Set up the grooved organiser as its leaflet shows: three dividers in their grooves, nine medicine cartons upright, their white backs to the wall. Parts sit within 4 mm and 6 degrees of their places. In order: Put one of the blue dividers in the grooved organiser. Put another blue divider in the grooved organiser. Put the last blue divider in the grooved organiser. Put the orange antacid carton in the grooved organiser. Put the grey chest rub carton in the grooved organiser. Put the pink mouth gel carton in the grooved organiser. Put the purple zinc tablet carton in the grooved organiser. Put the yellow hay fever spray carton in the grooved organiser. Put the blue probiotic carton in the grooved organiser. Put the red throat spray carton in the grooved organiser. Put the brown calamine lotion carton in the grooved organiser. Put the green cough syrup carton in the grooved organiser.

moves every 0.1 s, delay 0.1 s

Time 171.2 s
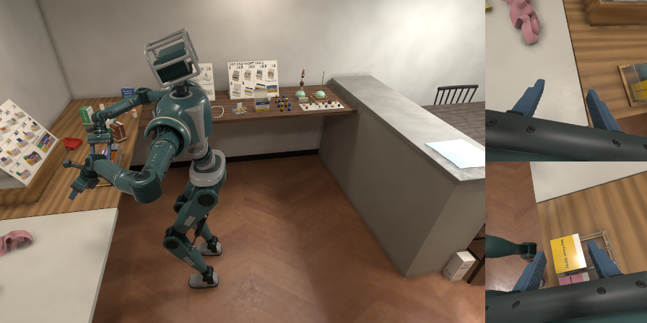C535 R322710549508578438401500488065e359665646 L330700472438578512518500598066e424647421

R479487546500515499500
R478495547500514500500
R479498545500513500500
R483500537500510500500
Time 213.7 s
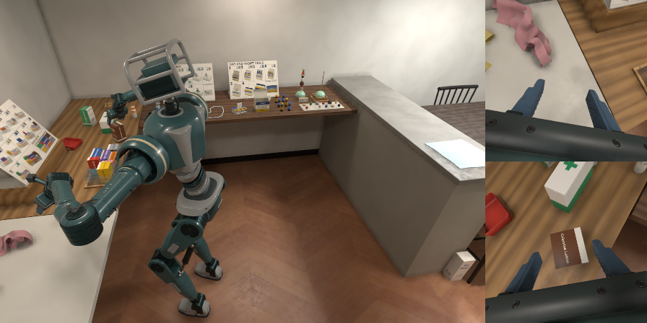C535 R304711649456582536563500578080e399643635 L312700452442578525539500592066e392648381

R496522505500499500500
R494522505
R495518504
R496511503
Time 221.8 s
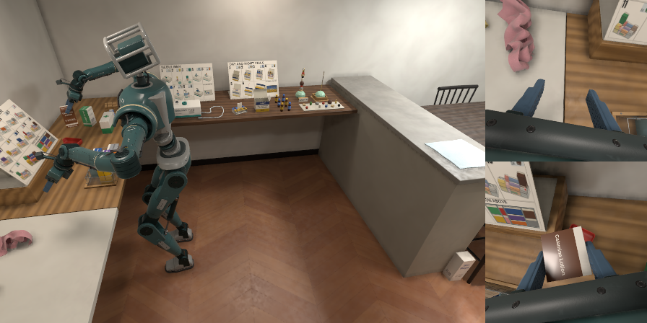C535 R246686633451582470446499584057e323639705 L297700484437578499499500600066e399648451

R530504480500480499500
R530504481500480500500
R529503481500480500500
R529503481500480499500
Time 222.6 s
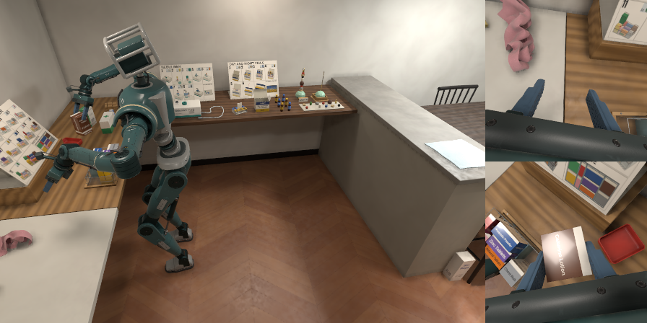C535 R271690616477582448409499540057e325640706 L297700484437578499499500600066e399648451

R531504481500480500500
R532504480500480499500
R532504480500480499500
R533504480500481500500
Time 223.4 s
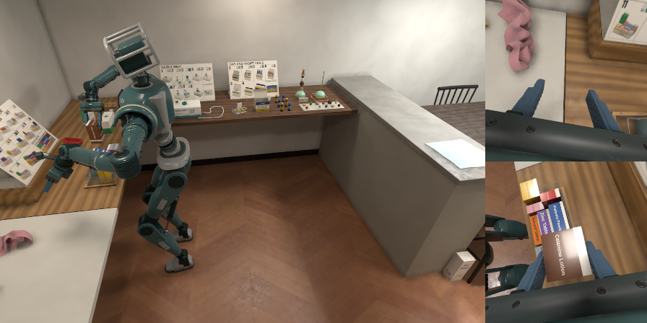C535 R297693600507583444401500488057e318640701 L297700484437578499499500600066e399648451

R503500499
hold
hold
R501497494499499499500
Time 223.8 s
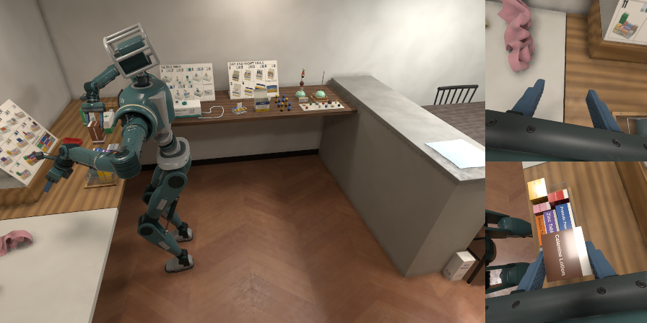C535 R299693598509583444401500484057e317639700 L297700484437578499499500600066e399648451

R502495489498498499500
R502496491
R501498496499500500500
R500499500
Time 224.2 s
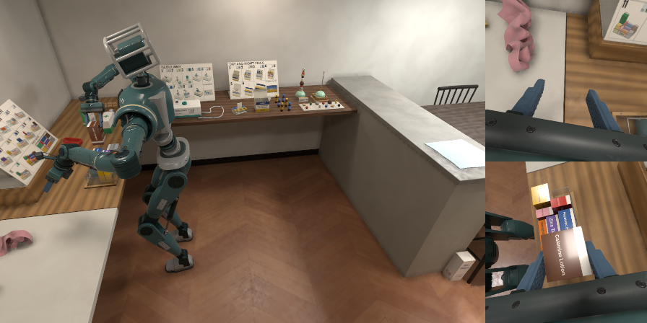C535 R300692595510582443402501483057e315639698 L297700484437578499499500600066e399648451

hold
hold
R500500500
R500502500
R500506500
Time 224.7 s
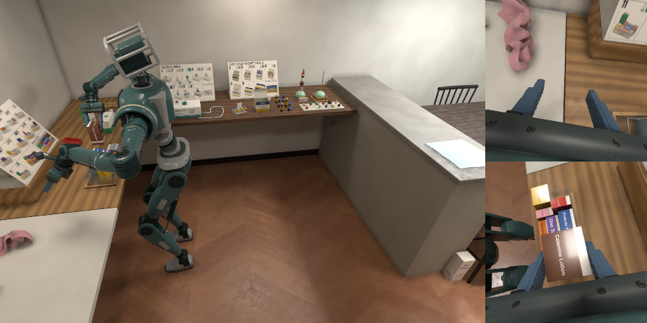C535 R300692595510581443401500483057e315639699 L297700484437578499499500600066e399648451

R500511500
R500518500
R500524500
R501525500500501500500
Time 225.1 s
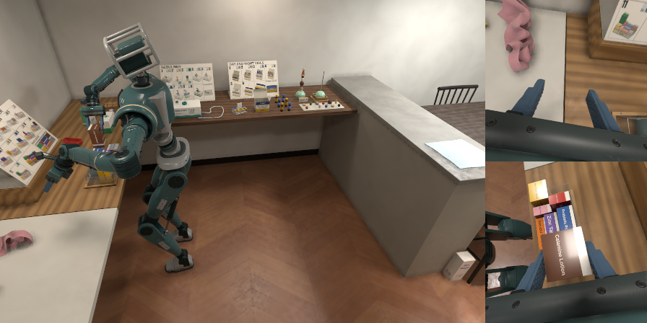C535 R300698595510581443401500483057e314641698 L297700484437578499499500600066e399648451

R502522500
R503516501e498502497
R501511501
R500508500
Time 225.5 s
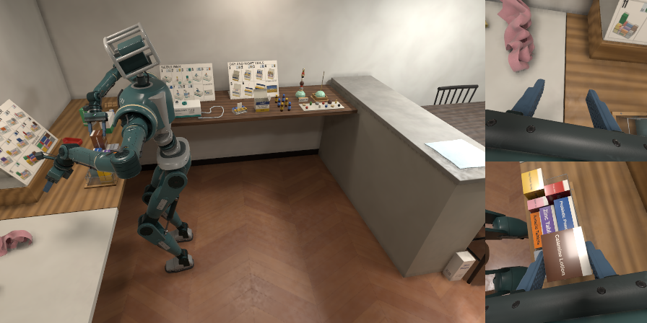C535 R300706595510581443401501484057e313644698 L297700484437578499499500600066e399648451

R500506500
R500506501
hold
hold
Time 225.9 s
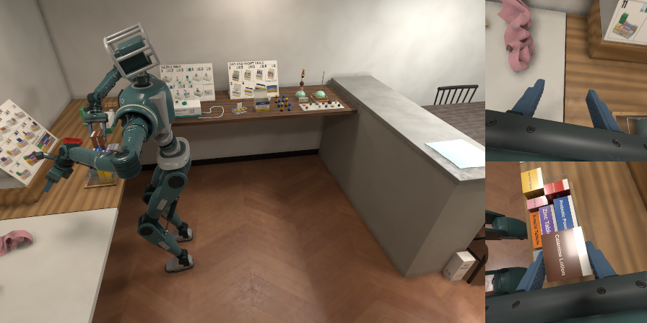C535 R300707595510581442401501484057e313644698 L297700484437578499499500600066e399648451

R501501500
R501498500
R500496501503500501500
R500495502502499500500
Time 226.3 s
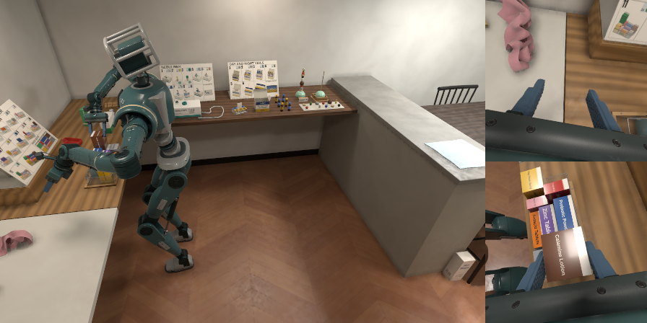C535 R300707595510582443401500484057e313644698 L297700484437578499499500600066e399648451

hold
R499500501500500500500
R499503500
R500506500
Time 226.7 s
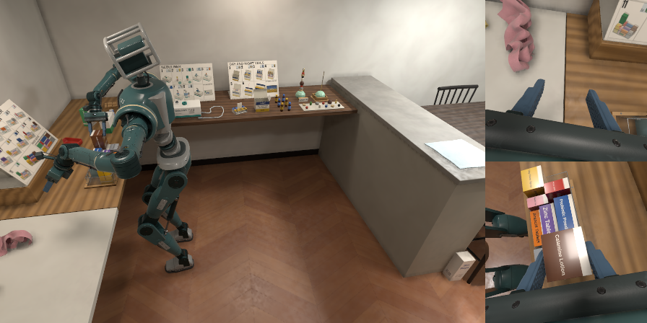C535 R300706596510582444401500483057e313643697 L297700484437578499499500600066e399648451

R500507500
R500506500
hold
hold
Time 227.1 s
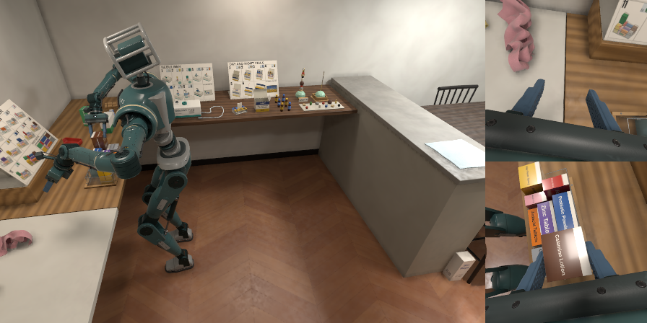C535 R300709596510582444401500483057e312644697 L297700484437578499499500600066e399648451

hold
R501506500499500500500
R502513499
R501520500499500500500
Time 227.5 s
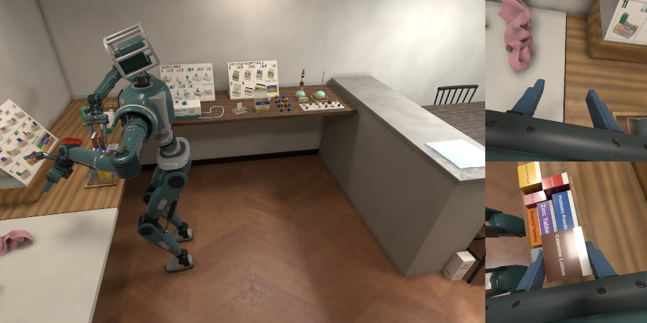C535 R300711596510582443401500483057e312645697 L297700484437578499499500600066e399648451

R499521500
R499520500
R499515500
R499510500
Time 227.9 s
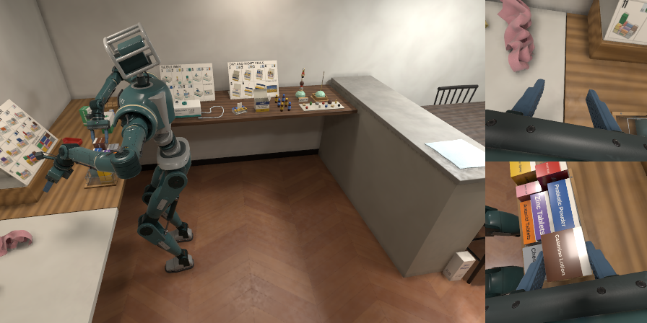C535 R300719596510582443401500483057e311648696 L297700484437578499499500600066e399648451

R500506500
hold
R500501500
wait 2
R500501500500500500521
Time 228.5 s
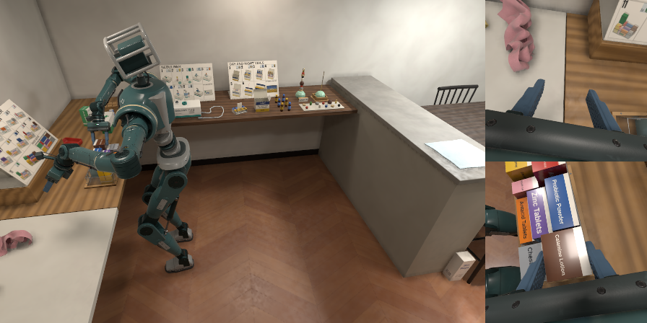C535 R300721596510582443401500483057e310650696 L297700484437578499499500600066e399648451

hold
hold
hold
hold
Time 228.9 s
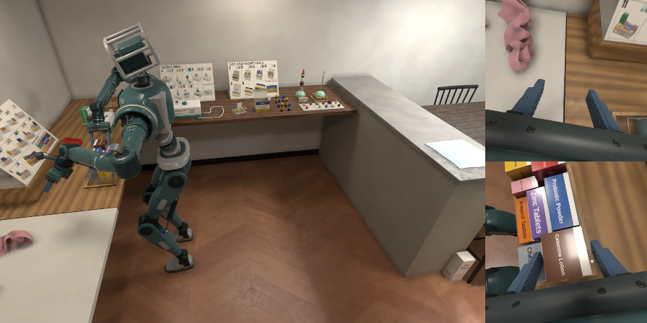C535 R300721596510582443401500483078e310650695 L297700484437578499499500600066e399648451

R501497500
R500492500
R500483501e503490502
R498477502500501500500
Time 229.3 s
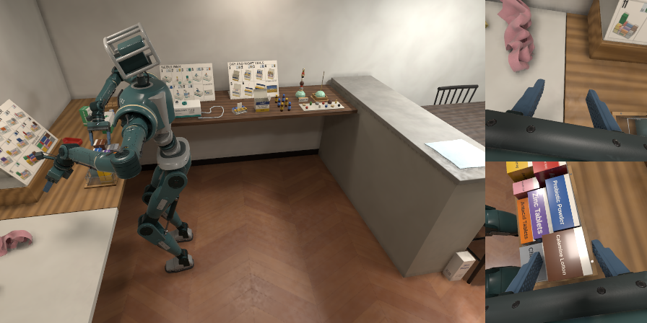C535 R300720596510582443401500483078e310649696 L297700484437578499499500600066e399648451

R489476509500505500500
R481480515500510500500
R477486518500515499500
R476491518499518500500
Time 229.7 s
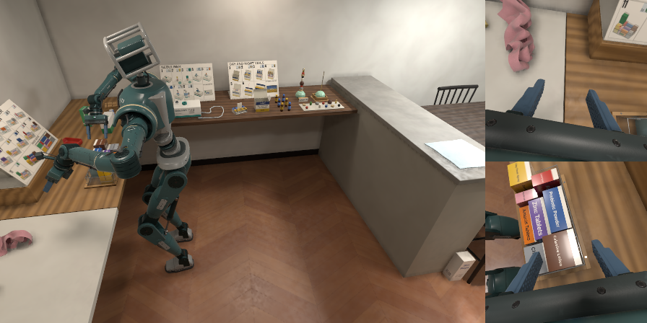C535 R295710600504582442400500493078e317645701 L297700484437578499499500600066e399647451

R476495519500519500500
R478497518500519500500
R478498518500520500500
R479499518500520500500
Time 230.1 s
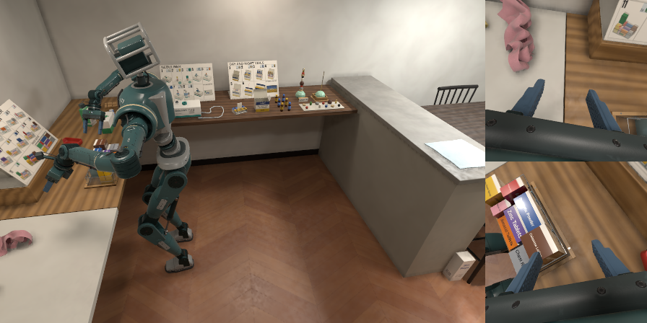C535 R286708607490581443402501518078e322646705 L297700484437578499499500600066e399647451

R480500518500519500500
R480500517500519500500
R481500517500520500500
R481499518500520500500e506498503
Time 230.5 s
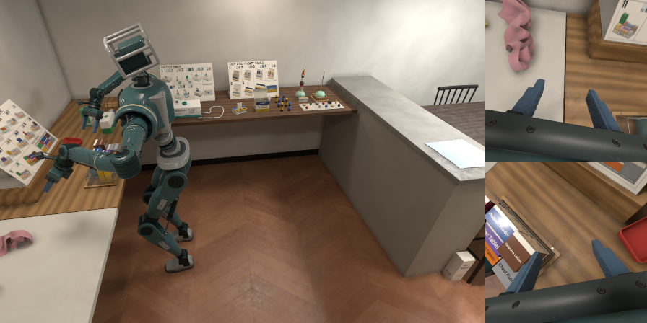C535 R278707614475581448410501545078e326647708 L297700484437578499499500600066e399647451

R482499518500519500500
R482499518500519501500
R484501518500520500500
R484500518500520500500
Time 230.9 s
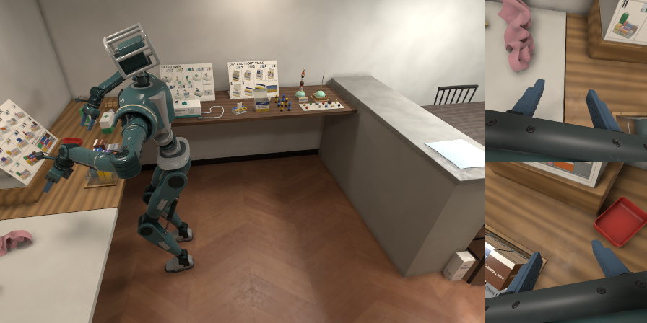C535 R270707622461581457427501568078e329646709 L297700484437578499499500600066e399648451

R484500518501520500500
R484500518501519500500
R485500517500519500500
R486500518500519500500
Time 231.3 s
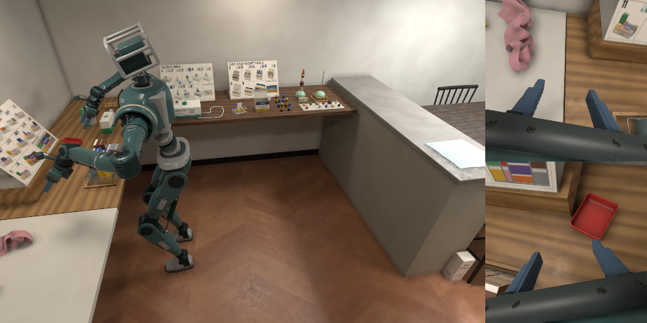C535 R263707630451582470449501586078e328647709 L297700484437578499499500600066e399648451

R486499518500520501500
R486499518500520501500e493496495
R486500518500519500500
R486500519500519500500
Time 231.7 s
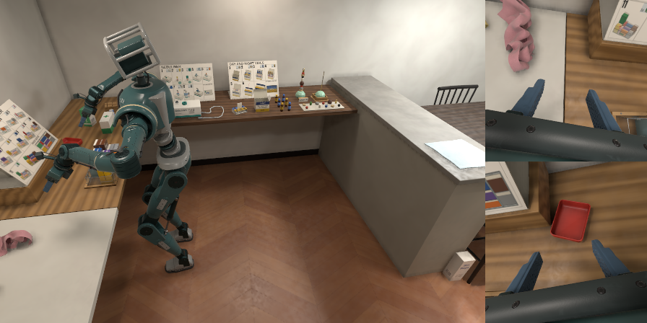C535 R257707637444581485475500597078e327647708 L297700484437578499499500600066e399648451

R488500519500520500500
R489500519500520500500
R488500519500519500500
R488500519500519500500
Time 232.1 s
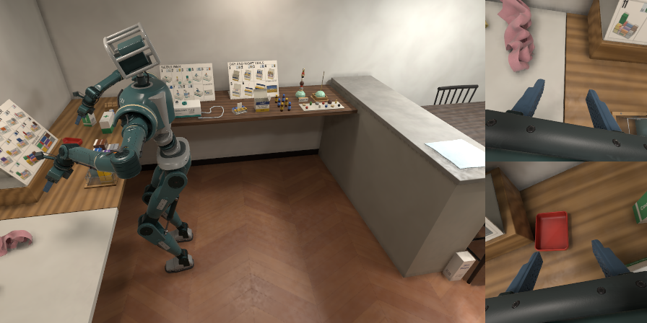C535 R251707646442581504508501600078e323646705 L297700484437578499499500600066e399648451

R489500519501519500500
R490500519501519500500
R490500520500519500500
R490499520500520500500e490496492
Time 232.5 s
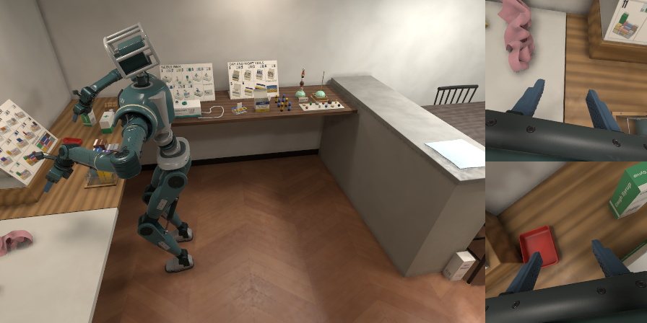C535 R247707653445581518531500595078e320646703 L297700484437578499499500600066e399648451

R490499520501520500500e489495491
R490499520501519500500e490498492
R491500520500519500500e491498492
R492500520500519500500
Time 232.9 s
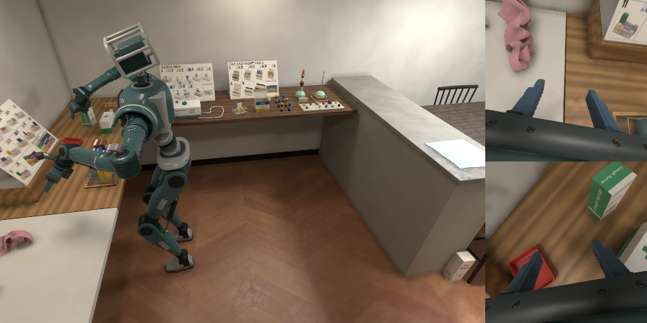C535 R243707662452581534557499582078e316645700 L297700484437578499499500600066e399647451

R492500521501519500500
R492500521501520500500
R492500522500520501500
R492500522500519500500
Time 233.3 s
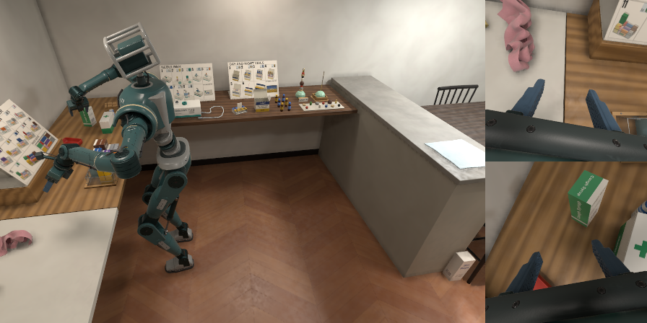C535 R240707671464581546578499563078e312644697 L297700484437578499499500600066e399648451

R492500523501519500500
R493500522501519500500
R493500523501519500500
R493500524500519500500
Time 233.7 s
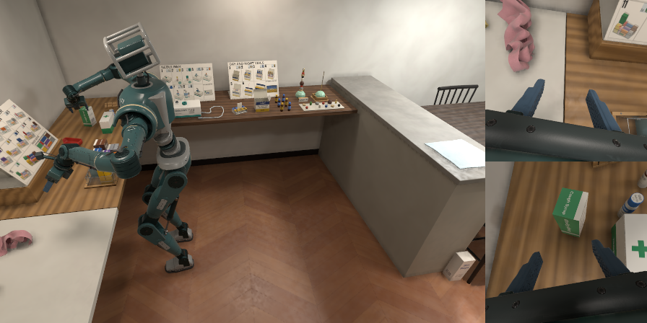C535 R236707680478580555592499538078e308645693 L297700484437578499499500600066e399648451

R493500525500519500500
R493500525500519500500
R494500526501519500500
R494500525501517500500
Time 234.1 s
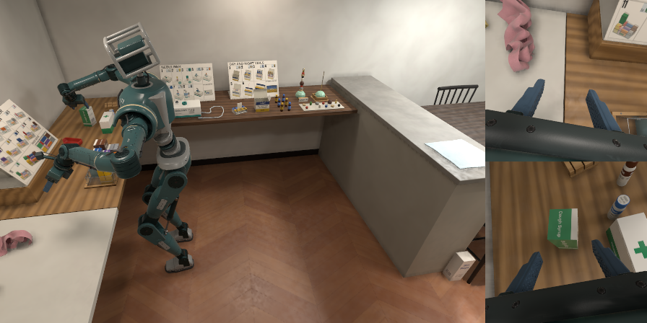C535 R233707691495580559599499511078e304647688 L297700484437578499499500600066e399648451

R496500519501513500500
R498500512500508500500
R499500506500504501500
hold
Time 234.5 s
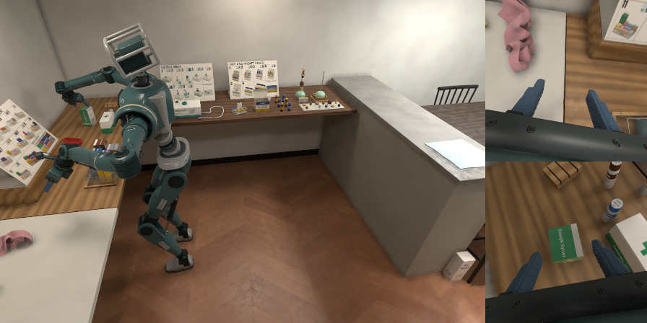C535 R232707699507580560600498490078e300649683 L297700484437578499499500600066e399648451

R500500500
hold
R500500500
R499504503501499500500
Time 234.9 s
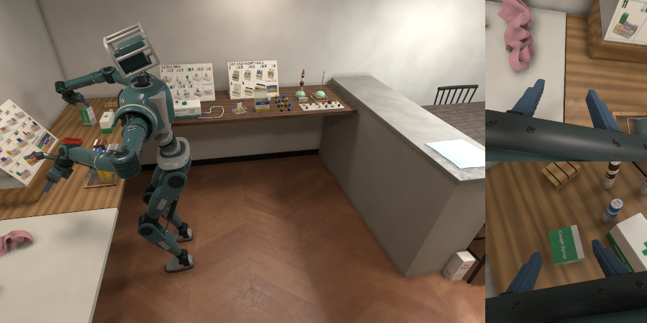C535 R232707699507580560599499490078e300649683 L297700484437578499499500600066e399648451

R499509506
R500516508501498500500
R500521510
R500521510
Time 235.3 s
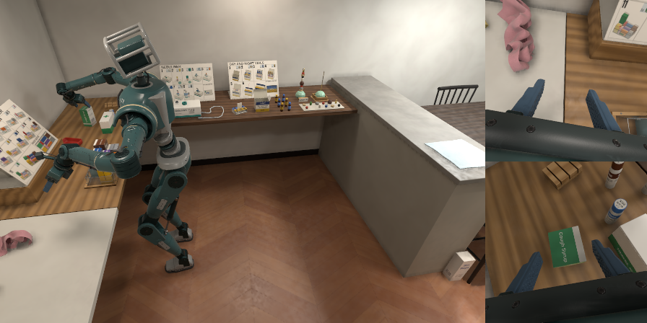C535 R231710701506579561600499491078e300650683 L297700484437578499499500600066e399648451

R499517507
R500511504
R500506503
R500503502
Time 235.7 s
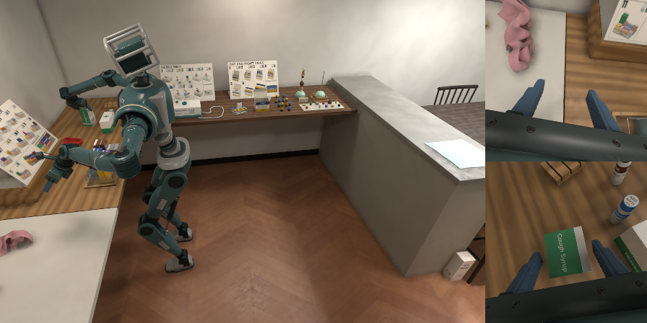C535 R231718705505579561600499492078e300654683 L297700484437578499499500600066e399648451

hold
hold
hold
R500500500500500500460
R500500500500500500460
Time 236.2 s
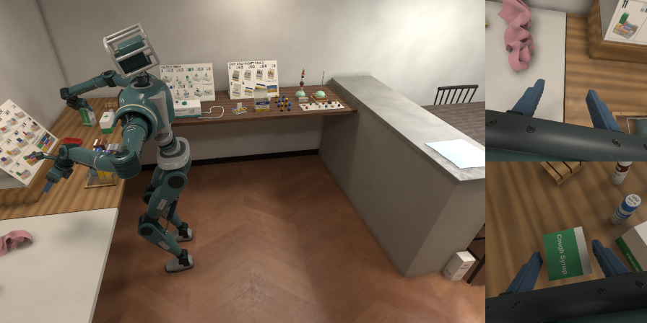C535 R231718705505579561600499492078e300654683 L297700484437578499499500600066e399648451

R500500500500500500460
R500500499500500500460
R500500500500500500460
R500500500500500500490
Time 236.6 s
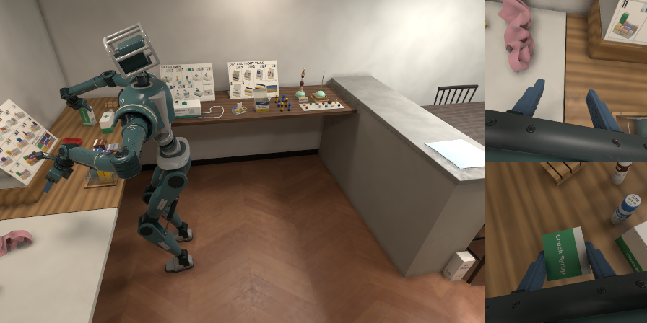C535 R231718705505579561600499492057e300654683 L297700484437578499499500600066e399648451

R500500500500500500490
R500500500500500500490
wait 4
R500496500
R500491500
R500482499500498500500
R500474496500495500500
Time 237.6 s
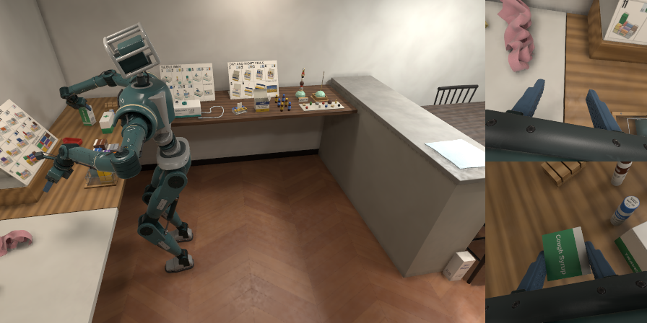C535 R231716705505579561600499493056e300654683 L297700484437578499499500600066e399648451

R499466489500490500500e510478512
R499462481500485500500
R499464473500482500500
R499470468500481500500
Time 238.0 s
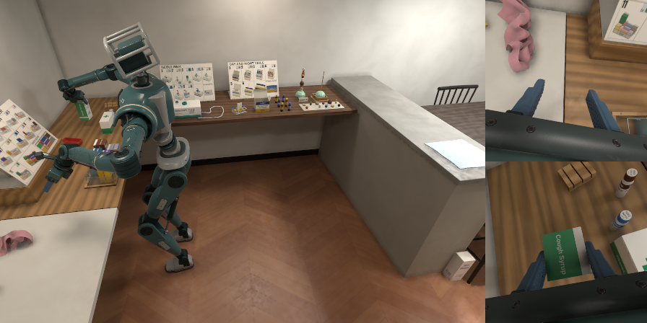C535 R231702699494579561600500510056e304646688 L297700484437578499499500600066e399647451

R499475464500480500500
R500480462500480500500
R501484462500481500500
R502487462500481500500
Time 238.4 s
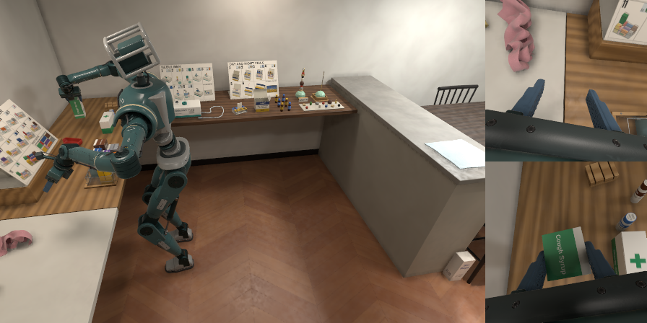C535 R231692682475579556591500541056e308640692 L297700484437578499499500600066e399647451

R503490462500481499500
R504491463500480499500
R504492462500480500500e502492500
R505494463500481500500
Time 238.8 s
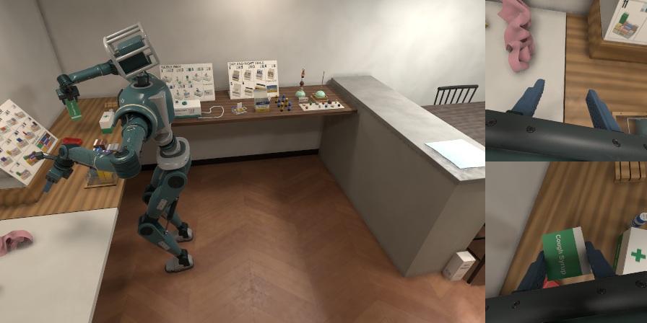C535 R232688668463579548578499563056e308639692 L297700484437578499499500600066e399647451

R506495463500481500500
R507496464500480500500
R507496465500480500500
R508497465500480500500
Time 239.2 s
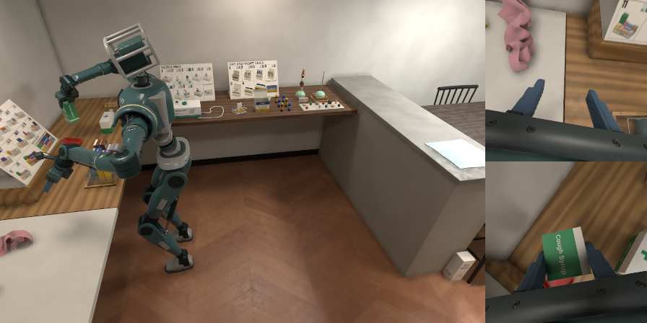C535 R235686653450579536557499582056e308637692 L297700484437578499499500600066e399648451

R509497465500480500500
R510498465500481500500
R510499466499481500500e500496499
R511499466500480500500
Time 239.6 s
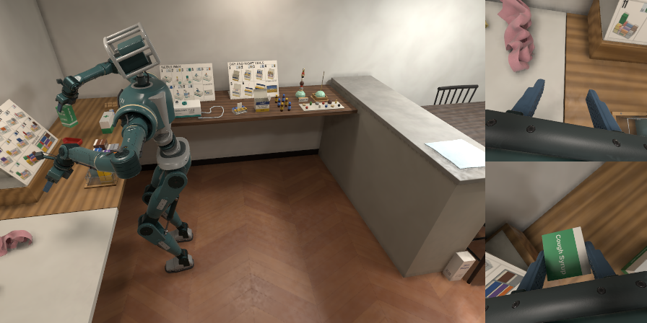C535 R238685638443579520532499595056e308637692 L297700484437578499499500600066e399648451

R512499467500480500500
R513499466500480500500
R514500467500481500500
R515500467500481500500
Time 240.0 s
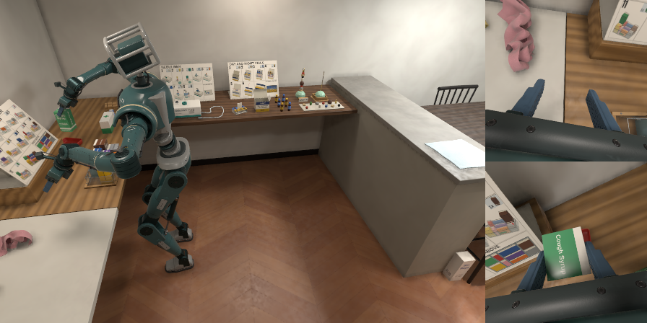C535 R243685624439579503503499600056e308636691 L297700484437578499499500600066e399648451

R515500467500480499500
R516500468500480499500e497497495
R517500468499480500500e498497496
R518499469499480500500e498498497
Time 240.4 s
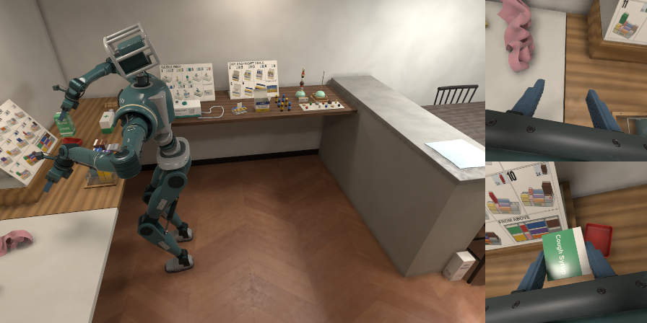C535 R250685610442580485474499597056e306635689 L297700484437578499499500600066e399648451

R518499469500480500500
R519499469500481500500
R520500469500481500500
R521500469500480500500
